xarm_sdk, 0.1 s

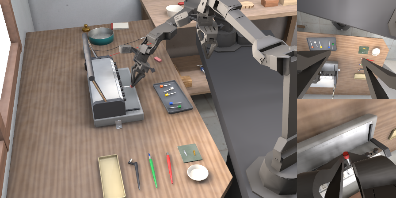R 533 -12 906, 45 32 -83, -17 95 27, 10. L 268 119 1121, 2 3 -100, 0 100 3, 66. Camera 500 1235 1753, -2 -80 -60, -100 4 -2
right.set_servo_cartesian([532.9, -11.8, 906.2, 162.0, 28.7, -178.7])
right.set_gripper_position(135)
left.set_servo_cartesian([267.5, 119.4, 1120.8, 178.0, 1.2, 180.0])
left.set_gripper_position(850)

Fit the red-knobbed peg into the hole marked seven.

right.set_servo_cartesian([534.9, -10.4, 905.6, 162.1, 28.7, -178.6])
right.set_gripper_position(4)
left.set_servo_cartesian([267.4, 119.3, 1120.8, 178.0, 1.2, 180.0])
